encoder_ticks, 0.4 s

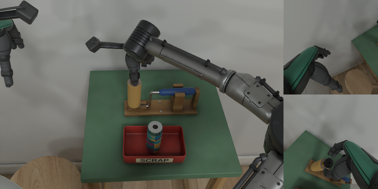R joints 136 57 -122 104 76 -61 56, 595 -263 160, -1 -1 -100, 99 -11 0, 43, tips 15 17 125, 24 75 125, 6 76 125, -10 40 65, -22 39 57. L joints 118 25 -76 99 73 -97 71, 521 7 295, 0 0 -100, -100 0 0, 96, tips 15 12 123, 21 -106 124, 4 -106 125, -13 -107 122, -28 -104 102. Torso joints 184. Base. Camera 47 -195 708, 65 -11 -75, -13 -99 3
3595,2700,657,3229,2914,1354,2690,43,15,17,125,24,75,125,6,76,125,-10,40,65,-22,39,57,3396,2338,1180,3178,2877,940,2852,96,15,12,123,21,-106,124,4,-106,125,-13,-107,122,-28,-104,102,184,0,0,2048

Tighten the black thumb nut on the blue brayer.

3491,2750,759,3101,3267,1449,1938,43,15,17,125,24,75,125,6,76,125,-10,40,65,-21,40,58,3392,2338,1177,3179,2875,942,2853,96,15,12,123,21,-106,124,4,-106,125,-13,-107,122,-28,-104,102,185,0,0,2048
